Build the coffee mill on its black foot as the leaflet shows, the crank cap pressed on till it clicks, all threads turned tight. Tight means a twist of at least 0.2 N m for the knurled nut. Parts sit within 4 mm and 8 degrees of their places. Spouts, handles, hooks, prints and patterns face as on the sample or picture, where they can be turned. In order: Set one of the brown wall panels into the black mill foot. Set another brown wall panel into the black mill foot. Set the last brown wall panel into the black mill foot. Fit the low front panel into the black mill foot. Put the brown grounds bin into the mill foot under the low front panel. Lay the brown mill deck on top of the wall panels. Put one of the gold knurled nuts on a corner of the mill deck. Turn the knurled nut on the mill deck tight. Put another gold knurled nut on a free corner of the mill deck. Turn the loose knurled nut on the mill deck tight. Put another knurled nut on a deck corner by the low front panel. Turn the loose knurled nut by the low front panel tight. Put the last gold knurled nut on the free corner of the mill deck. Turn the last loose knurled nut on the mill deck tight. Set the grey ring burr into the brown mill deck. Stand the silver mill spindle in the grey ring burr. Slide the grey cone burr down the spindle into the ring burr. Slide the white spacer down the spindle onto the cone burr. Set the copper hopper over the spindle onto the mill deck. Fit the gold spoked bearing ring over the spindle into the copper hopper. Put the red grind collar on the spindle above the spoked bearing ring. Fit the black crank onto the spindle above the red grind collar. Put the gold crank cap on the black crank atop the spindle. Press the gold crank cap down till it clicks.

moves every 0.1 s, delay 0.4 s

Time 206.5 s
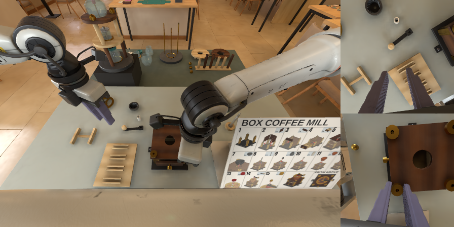C554 R513605282500600500543500590024e584519300 L442592310500600500591500459038e378520272 E500554

R500500501500554500500
R500500501500554500500
R500500501500555500500e499496499
R500500501500555500500
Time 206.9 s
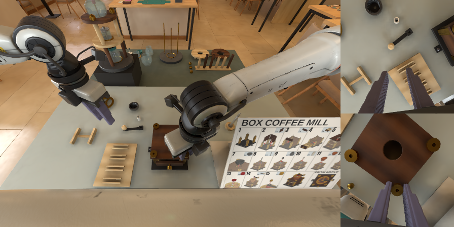C554 R513605282500600500596500528024e584518300 L442592310500600500591500459038e378520272 E500554

R500499501500554500500
R500499501500554500500
R500499501500555500500e498494499
R500499501500555500500
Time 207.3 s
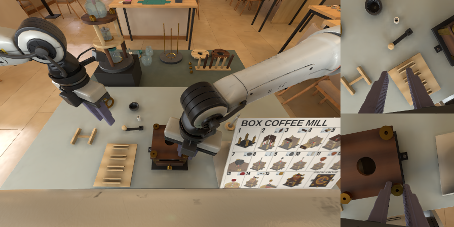C554 R513605283500600500585500448024e584517300 L442592310500600500591500459038e378520272 E500554

R500499501500554500500
R500499501500554500500
R500499501500554500500e498495499
R500499501500555500500
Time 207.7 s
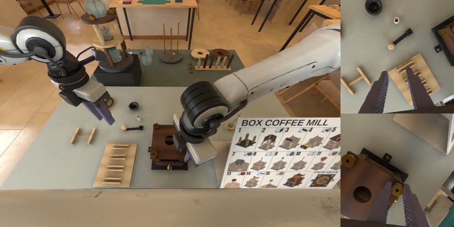C554 R513605282500600500518500402024e583516300 L442592310500600500591500459038e378520272 E500554

R500499501500555500500
R500499501500554500500
R500499501500554500500e499495499
R500499501500555500500
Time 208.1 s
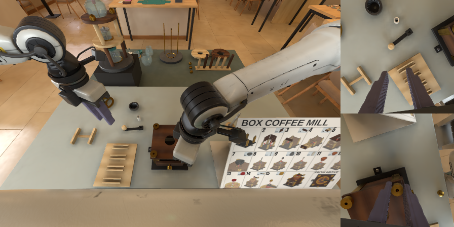C554 R513605282500600500440500420024e583515300 L442592310500600500591500459038e378520272 E500554

R500499501500555500500
R500499501500554500500
R500499501500554500510e499493499
R500499501500555500509
